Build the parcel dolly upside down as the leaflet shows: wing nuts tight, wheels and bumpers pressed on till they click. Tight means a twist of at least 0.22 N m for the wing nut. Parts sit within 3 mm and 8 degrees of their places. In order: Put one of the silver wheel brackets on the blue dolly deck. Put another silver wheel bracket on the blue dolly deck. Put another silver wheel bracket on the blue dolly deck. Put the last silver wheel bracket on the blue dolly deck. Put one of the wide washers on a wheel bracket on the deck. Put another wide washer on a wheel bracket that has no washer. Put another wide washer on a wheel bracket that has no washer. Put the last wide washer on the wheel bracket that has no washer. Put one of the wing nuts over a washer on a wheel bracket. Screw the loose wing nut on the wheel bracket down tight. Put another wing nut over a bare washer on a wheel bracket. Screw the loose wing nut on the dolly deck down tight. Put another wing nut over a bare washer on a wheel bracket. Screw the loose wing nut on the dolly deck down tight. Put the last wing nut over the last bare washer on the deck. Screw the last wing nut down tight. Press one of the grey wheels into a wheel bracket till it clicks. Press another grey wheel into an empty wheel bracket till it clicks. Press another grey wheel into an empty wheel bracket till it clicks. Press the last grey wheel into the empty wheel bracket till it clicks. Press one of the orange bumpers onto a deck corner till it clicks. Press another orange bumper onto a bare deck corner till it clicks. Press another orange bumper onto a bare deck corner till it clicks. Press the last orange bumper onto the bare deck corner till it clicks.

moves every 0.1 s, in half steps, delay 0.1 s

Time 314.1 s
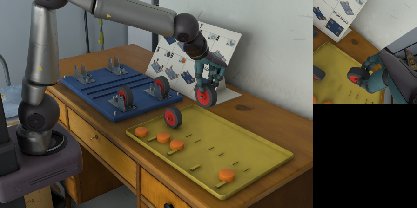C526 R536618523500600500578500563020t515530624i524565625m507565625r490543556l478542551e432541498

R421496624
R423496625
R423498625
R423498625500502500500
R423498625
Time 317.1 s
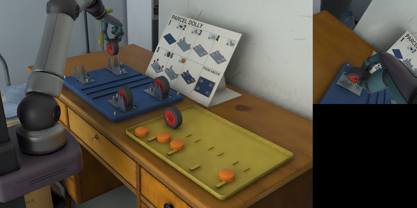C526 R450627667500600500581500558020t515530624i524565625m507565625r490543556l478542551e425568559

hold
hold
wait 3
R501496496
R501496494
hold
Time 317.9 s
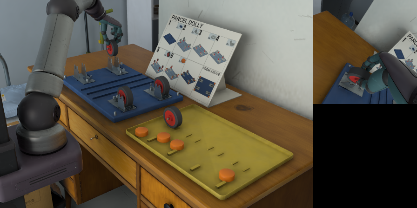C526 R449627668500600500581500558020t515530624i524565625m507565625r490543556l478542551e424569560

hold
R501498496
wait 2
R503512496
R505526497500498498500
R505540497
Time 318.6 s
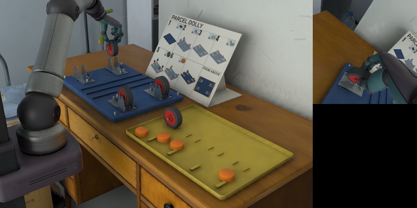C526 R450628667500600500581500558020t515530624i524565625m507565625r490543556l478542551e425569560

R502546498
R501548496
R499544496
R499538496
R500530498t504524491
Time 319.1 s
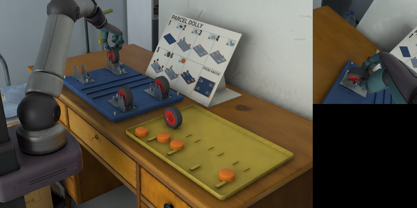C526 R450637667501600500581499559020t515530624i524565625m507565625r490543556l478542551e425570561

R500526498
R500524498
R499522496
R499524496
hold
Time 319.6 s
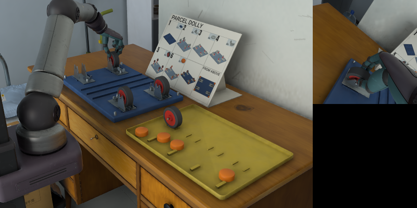C526 R450641667501600501581498559020t516530624i524565625m507565625r490543556l478542551e424570562

hold
R499512496
R499502496
R499496496
R501490496
